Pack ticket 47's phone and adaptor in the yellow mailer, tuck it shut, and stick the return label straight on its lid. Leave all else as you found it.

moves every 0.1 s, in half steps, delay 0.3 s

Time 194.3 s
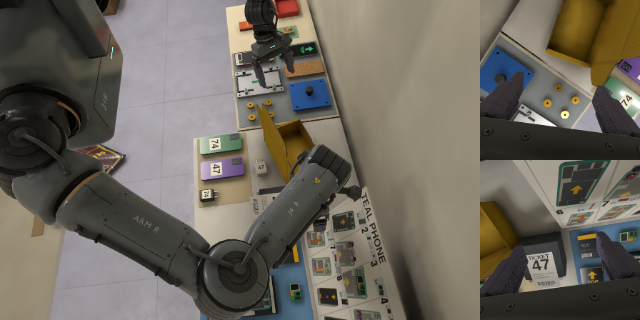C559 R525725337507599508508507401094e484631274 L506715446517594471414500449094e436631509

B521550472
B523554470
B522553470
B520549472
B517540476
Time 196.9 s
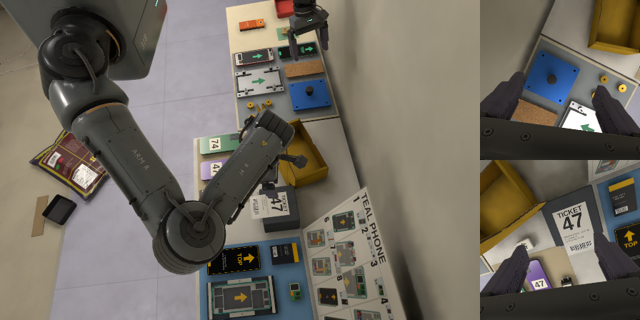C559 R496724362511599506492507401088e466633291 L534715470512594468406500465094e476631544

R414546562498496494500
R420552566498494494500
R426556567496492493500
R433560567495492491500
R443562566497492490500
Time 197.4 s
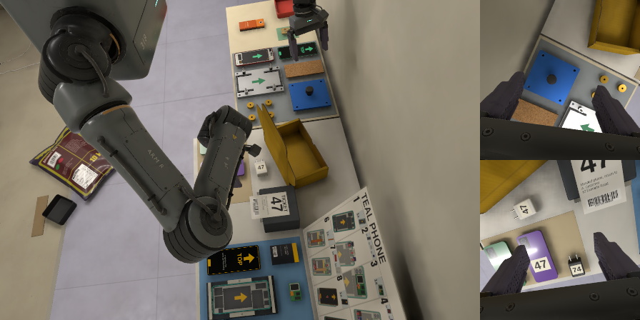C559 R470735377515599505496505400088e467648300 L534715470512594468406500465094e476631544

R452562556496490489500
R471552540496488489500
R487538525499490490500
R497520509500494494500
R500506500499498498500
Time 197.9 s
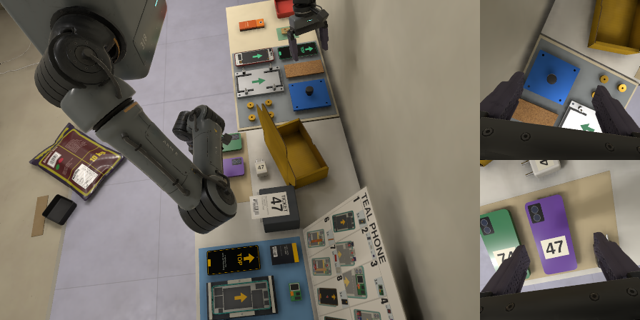C559 R453751395523597502504501400088e467665321 L534715470512594468406500465094e476631544

R499500498
hold
R501502502
R504518501
R509534501
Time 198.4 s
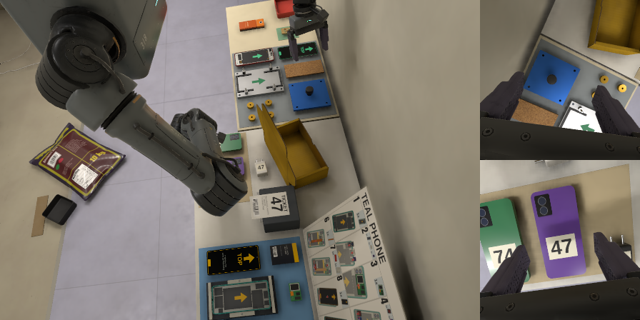C559 R451757398528596502509500400088e472665328 L534715470512594468406500465094e476631544

R511540503
R511542501
R511540501
R511532501
R506518500
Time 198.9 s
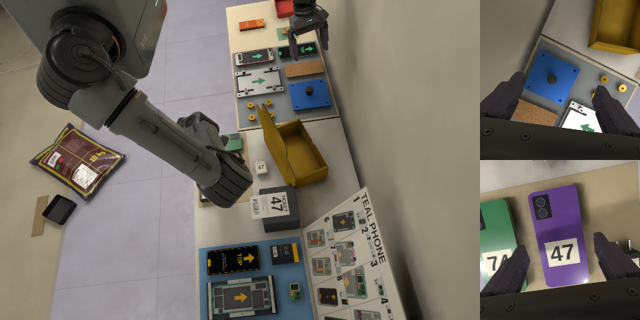C559 R453763398528596502509500400088e475664333 L534715470512594468406500465094e476631544

R502506499
hold
R500500500500500500460
R500500500500500500460
R500500500500500500460
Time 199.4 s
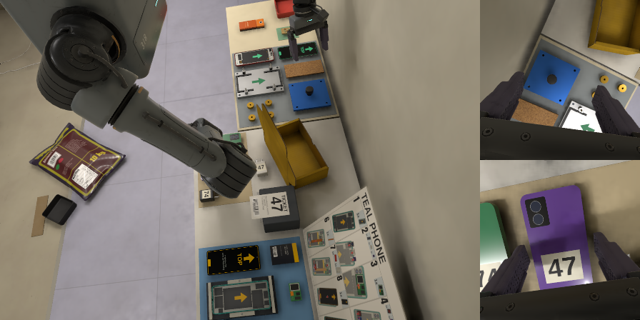C559 R455770398528596502509500400088e477663337 L534715470512594468406500465094e476631544

hold
R500500500500500500460
R500500500500500500460
R500500500500500500490
R500500500500500500490
R500500500500500500490
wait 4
R496480499
R491458499
R492432494499492504500e497490461
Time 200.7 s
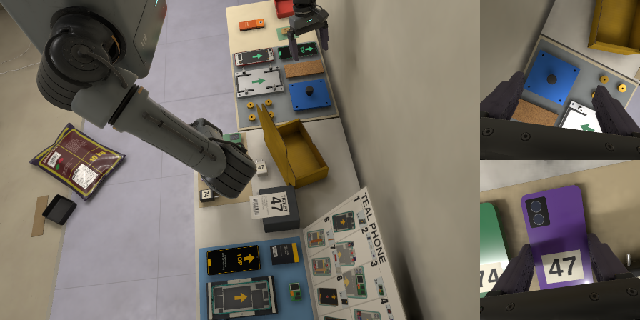C559 R454770398528596502509500400072e477663337 L534715470512594468406500465094e476631544

R497410490498482507500e492486446
R510394486497470511500e489484438
R519390480496460514500e502474453
R531390478495454512500e548440485
R540392481495452512500e593390516
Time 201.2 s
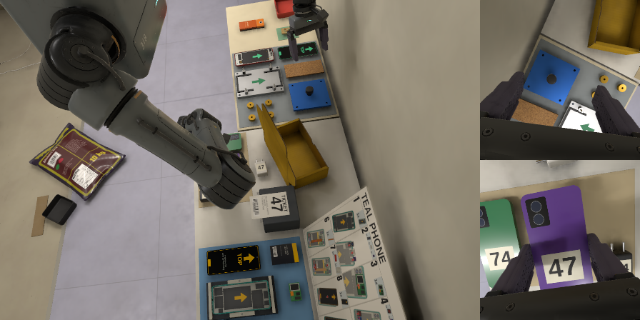C559 R453756397524597504516500401072e476661329 L534715470512594468406500465094e476631544

R548396485493452511500e609350529
R554398486490450509500e587342519
R562404489492448509500e547362496
R570412497495448506500
R583420506497446503500
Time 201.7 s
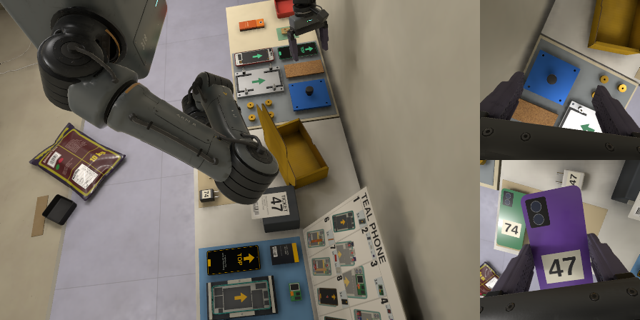C559 R462726392511599508555500416072e491638325 L534715470512594468406500465094e476631544

R593432511499446502500
R602448519502446499500
R608466524506446498500
R609488529508446500500
R608510532512448498500
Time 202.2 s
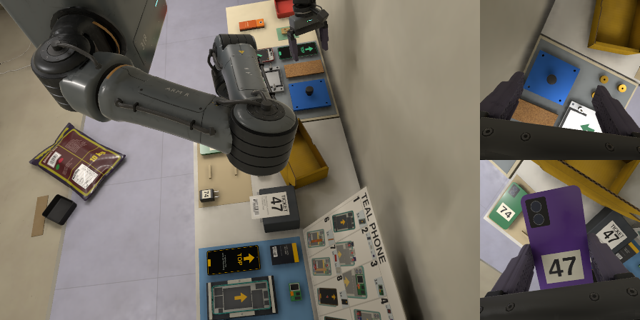C559 R483703392503600506588500453072e497610321 L534715470512594468406500465094e476631544

R596540533512452498500
R583566533513456500500
R562588531513464500500
R541604523511470501500
R517614516509474501500
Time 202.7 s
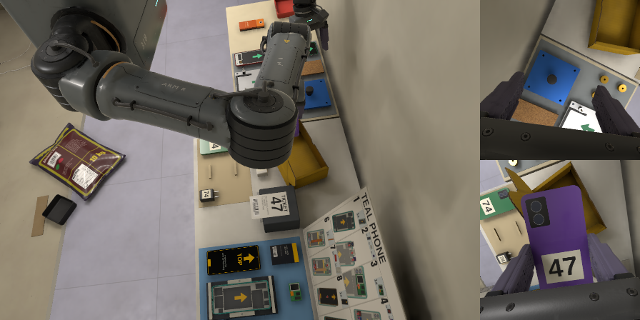C559 R511703400498599515600502501072e498607323 L534715470512594468406500465094e476631544

R502614512509480501500
R487610506507486502500
R480602502504488501500
R479580500502492499500
R485552500500496500500
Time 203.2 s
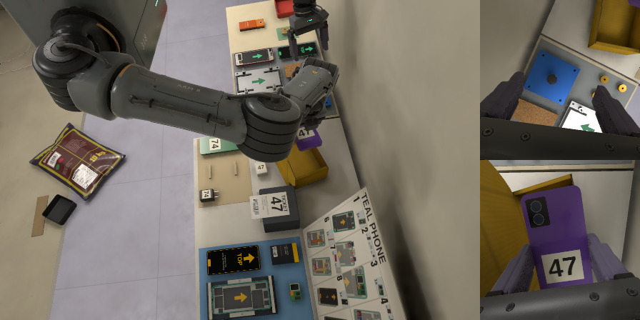C559 R522730406490597523596503529072e500623334 L534715470512594468406500465094e476631544

R494524500500498500500
hold
hold
hold
R500514500
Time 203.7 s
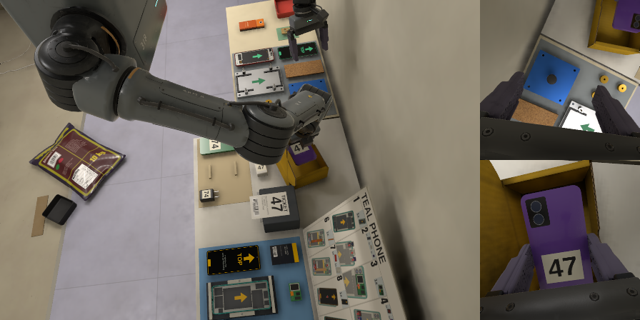C559 R518749407488596525594502535072e497634339 L534715470512594468406500465094e476631544

R499532502
R495552506
R499564504
R501566502
R500562500
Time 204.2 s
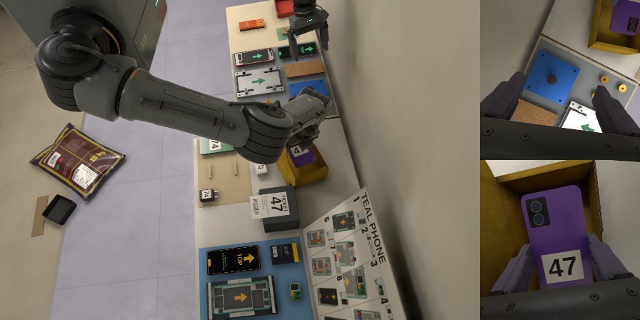C559 R518754407488596525594503535072e497637341 L534715470512594468406500465094e476631544

R500546500
R500530500500500500510
R502514499500500500509
hold
hold
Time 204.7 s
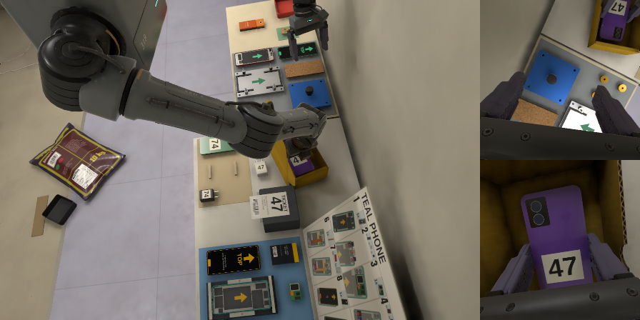C559 R517770408488596525594503535072e492647350 L534715470512594468406500465094e476631544

R500500500
hold
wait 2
R499480498
R501456498500500500478
R509428489
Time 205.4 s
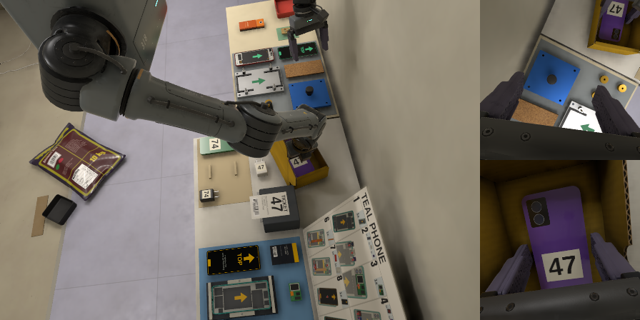C559 R518771407488596525594503535081e492649352 L534715470512594468406500465094e476631544

R512404486
R521390487
R529386493
R528382496
R517380493501502502500
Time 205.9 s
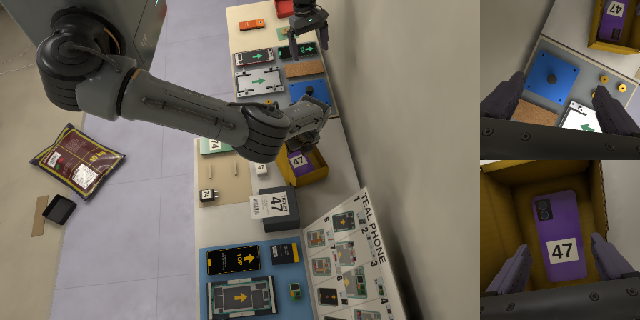C559 R519756406489596525594502535081e496638342 L534715470512594468406500465094e476631544

R500382487
R484386482500502500500
R463392476502502499500
R443404469502504499500
R420426464501504498500
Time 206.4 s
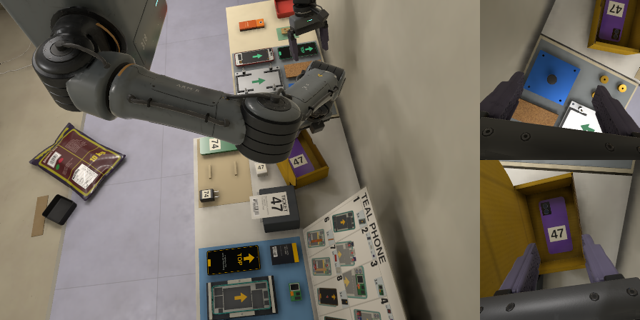C559 R524723403489596525594502534059e500618330 L534715470512594468406500465094e476631544

R403454463501504498500
R395494463502506499500
R396530467504508499500
R409564478503508497500
R429590486503508497500
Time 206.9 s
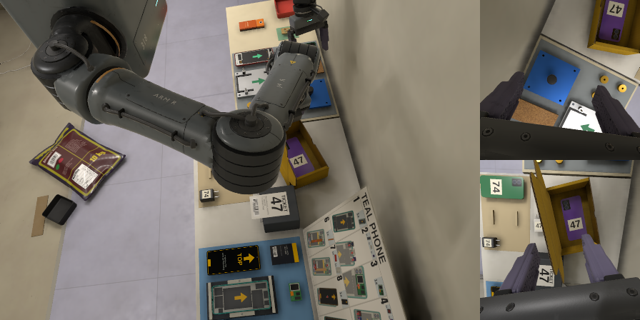C559 R506700395492596527595499531059e492606310 L534715470512594468406500465094e476631544

R454608493503508497500
R473616500503508497500e485572505
R491620505503506495500
R503620510501506496500
R512614511501506498500
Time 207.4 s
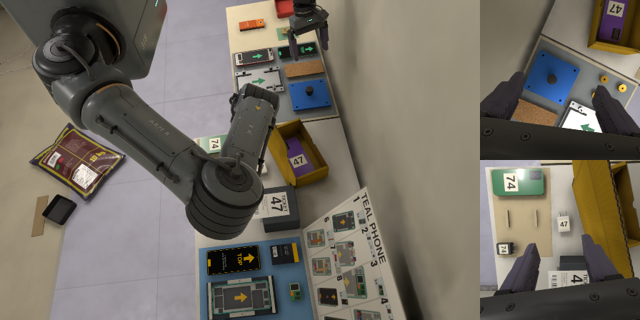C559 R485719389497595530597495524059e483621300 L534715470512594468406500465094e476631544

R517602514503504497500
R516580510
R510554505501502498500
R507526502
hold
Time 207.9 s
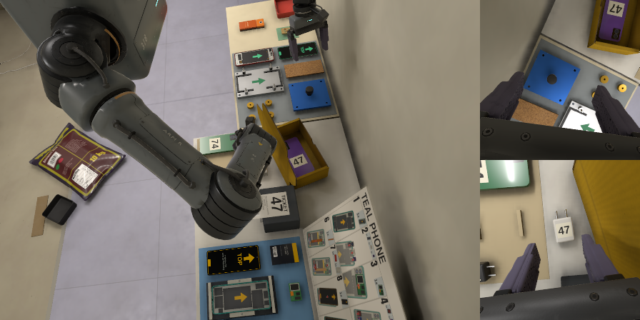C559 R486750392501595532598492518059e481640308 L534715470512594468406500465094e476631544

hold
hold
hold
R500516506
R499534511
R498542515500502500500
